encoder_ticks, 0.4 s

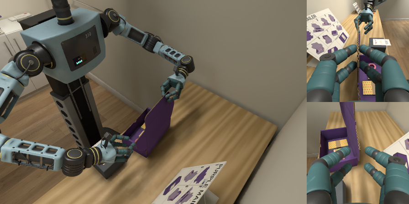R joints 29 71 -48 102 136 -43 5, 485 -199 193, 31 84 -44, 94 -32 4, 24, tips 18 -20 131, 19 20 131, -19 20 131, -19 -20 131. L joints 40 39 -40 84 123 -68 8, 512 69 256, -1 -97 -25, -100 3 -8, 1, tips 19 9 131, 19 -8 132, -19 -8 131, -19 8 132. Torso joints 769. Base. Camera 794 -514 865, -37 61 -70, 86 52 0
2378,2861,1497,3206,3598,1562,2107,24,18,-20,131,19,20,131,-19,20,131,-19,-20,131,2498,2493,1589,3003,3450,1279,2144,1,19,9,131,19,-8,132,-19,-8,131,-19,8,132,769,0,0,2048

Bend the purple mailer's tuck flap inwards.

2379,2861,1497,3206,3598,1562,2107,24,18,-21,131,19,21,131,-19,20,131,-19,-20,131,2498,2493,1589,3003,3450,1279,2143,0,19,-6,123,19,19,116,-19,16,117,-19,-18,117,769,0,0,2048
